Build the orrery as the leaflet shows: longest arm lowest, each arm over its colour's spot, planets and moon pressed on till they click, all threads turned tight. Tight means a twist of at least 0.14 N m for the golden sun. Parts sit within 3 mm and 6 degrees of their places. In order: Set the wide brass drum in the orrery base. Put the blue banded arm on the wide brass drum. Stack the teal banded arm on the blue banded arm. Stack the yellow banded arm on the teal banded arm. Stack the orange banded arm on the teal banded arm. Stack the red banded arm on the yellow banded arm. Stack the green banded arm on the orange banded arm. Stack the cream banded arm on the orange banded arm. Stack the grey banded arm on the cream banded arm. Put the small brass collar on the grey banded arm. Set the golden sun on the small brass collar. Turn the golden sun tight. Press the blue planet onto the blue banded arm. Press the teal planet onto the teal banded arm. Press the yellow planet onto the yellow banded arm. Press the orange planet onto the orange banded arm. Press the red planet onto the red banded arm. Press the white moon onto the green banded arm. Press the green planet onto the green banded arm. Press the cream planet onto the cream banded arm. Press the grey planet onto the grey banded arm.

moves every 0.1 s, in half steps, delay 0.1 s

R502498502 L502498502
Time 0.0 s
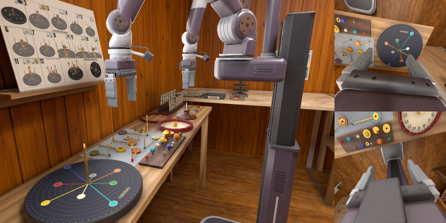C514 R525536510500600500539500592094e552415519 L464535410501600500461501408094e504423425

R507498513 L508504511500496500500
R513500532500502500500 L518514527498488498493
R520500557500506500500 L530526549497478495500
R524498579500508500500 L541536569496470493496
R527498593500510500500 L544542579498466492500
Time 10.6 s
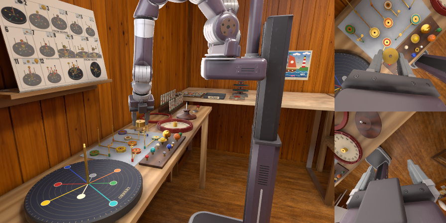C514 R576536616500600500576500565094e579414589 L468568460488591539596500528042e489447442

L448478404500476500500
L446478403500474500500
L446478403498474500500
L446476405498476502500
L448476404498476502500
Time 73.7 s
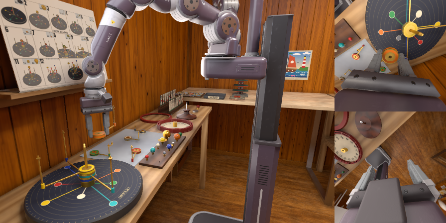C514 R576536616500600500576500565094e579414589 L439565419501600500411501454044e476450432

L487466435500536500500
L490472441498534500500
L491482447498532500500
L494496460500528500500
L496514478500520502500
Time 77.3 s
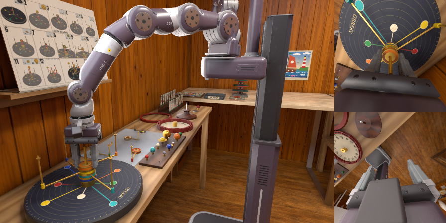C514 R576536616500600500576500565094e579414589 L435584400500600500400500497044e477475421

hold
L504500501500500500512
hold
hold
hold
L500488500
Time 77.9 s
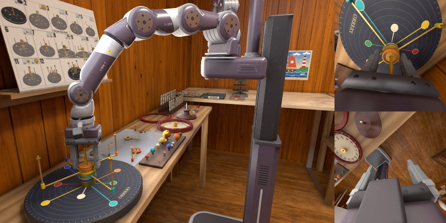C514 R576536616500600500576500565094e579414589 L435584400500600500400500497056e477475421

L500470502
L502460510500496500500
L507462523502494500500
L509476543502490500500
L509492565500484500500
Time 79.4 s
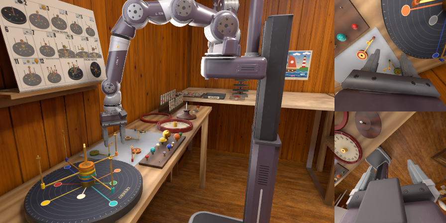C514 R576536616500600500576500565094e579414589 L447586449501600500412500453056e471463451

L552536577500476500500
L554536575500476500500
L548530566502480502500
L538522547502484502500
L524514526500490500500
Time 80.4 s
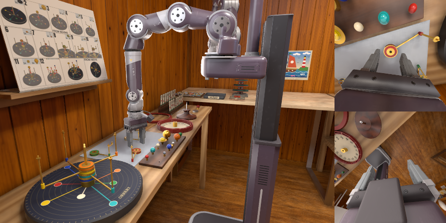C514 R576536616500600500576500565094e579414589 L463598474500600500427500431056e472471472

hold
L499498496
hold
hold
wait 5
L502512500
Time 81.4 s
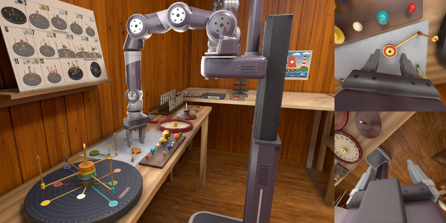C514 R576536616500600500576500565094e579414589 L463598473500600500427500431056e472471472

L502528500
L504534499500502500500e512536500
L502530498e514534497
L502518498
L502508498
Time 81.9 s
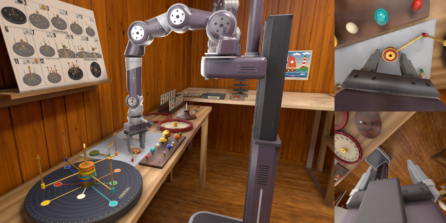C514 R576536616500600500576500566094e579414588 L463605474501600500427500432056e473478471

L502502500
hold
hold
L502498498500500500460
L502498498500500500460
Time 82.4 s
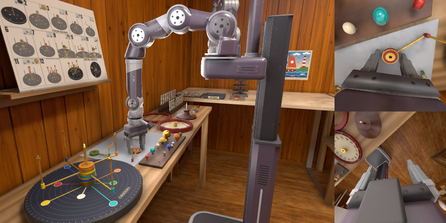C514 R576536616500600500576500565094e579414588 L463606474500600500427500432056e473479471

L502498498500500500460
L500498498500500500490
L500496498500500500490
L500484500500500502490
L499470496
L490462482500510500500
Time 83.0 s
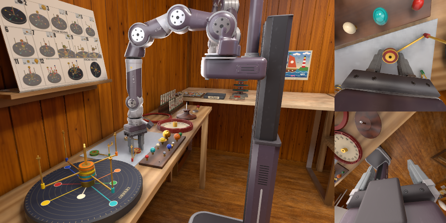C514 R576536616500600500576500565094e579414588 L463605474500600500427500432042e473478471

L479456467500520498500
Re500500502 L468448453500528500500e486454460
L462442444500534500500e487450454
L458438441500536500500
L457438439498536500500
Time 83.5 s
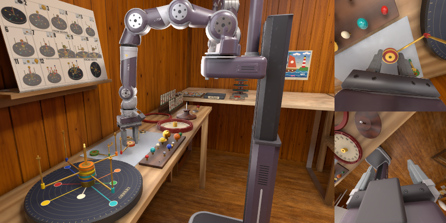C514 R576536616500600500576500565094e579414589 L457592464500600500414500448042e471466463

L459440439498536500500
L461442440498536500500
L463446438498536500500
L467448437498536500500
L471452437500536500500
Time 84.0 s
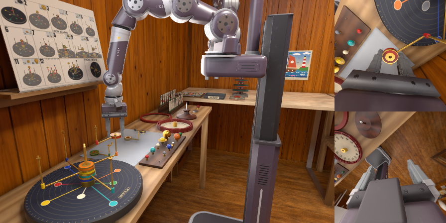C514 R576536616500600500576500565094e579414589 L445576448500600500402500480042e472454450

L477456435500536500500
L478460433498536500500
L480464433498536500500
L486470431498536500500
L490472431498536500500
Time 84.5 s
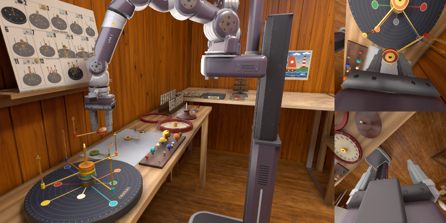C514 R576536616500600500576500565094e579414589 L438565431500600500401500515042e474449439

L492474430500536500500
L494476430500536500500
L494476428498536500500
L494478430498536500500
L496486438498532500500
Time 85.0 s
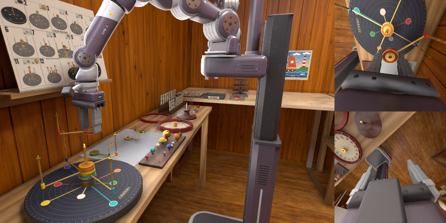C514 R576536616500600500576500565094e579414589 L436559411500600500412500547042e478448428

L498496447500528502500
L499512465500522502500
L501522484498516500500
L501516496498508500500
hold
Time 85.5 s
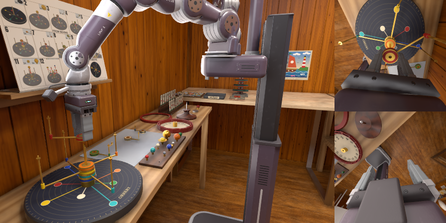C514 R576536616500600500576500565094e579414589 L435561399500600500426500567042e479454421

hold
hold
hold
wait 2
L504496501
hold
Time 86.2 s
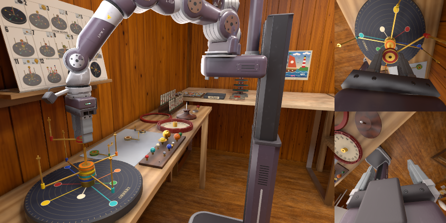C514 R576536616500600500576500565094e579414589 L434561399500600500427500568042e479455421

hold
hold
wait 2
Re500506488 L502504502
L500514502
L502516502500502500500
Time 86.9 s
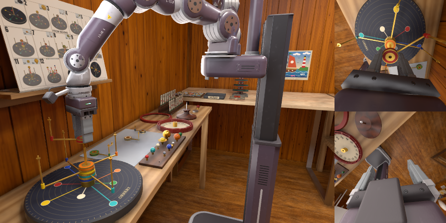C514 R576536616500600501576500565094e579414588 L435562400500600500427500568042e479455421

L502512500
L502516500
L502520500
L502536500
L502550502
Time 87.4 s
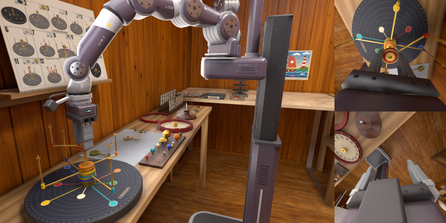C514 R576536616500600500576500565094e579415587 L434567400500600500427500568042e478460421

L502552502
L502546502
L502534502
L502520502
hold
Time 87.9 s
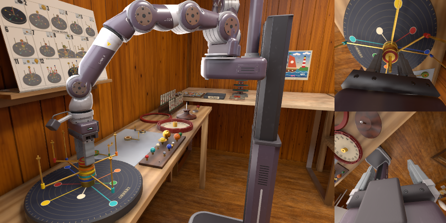C514 R576536616500600500576500565094e579415587 L434580400500600500427500568042e477472421

hold
hold
L504500501500500500512
hold
hold
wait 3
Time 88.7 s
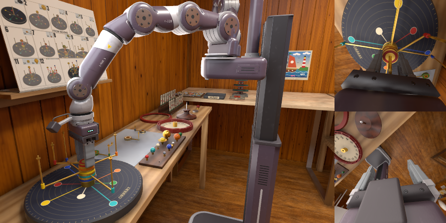C514 R576536616500600500576500565094e579415587 L434581400500600500427500568050e477473421

L500494500
L500478500
L502458500
L502432500
L502410500
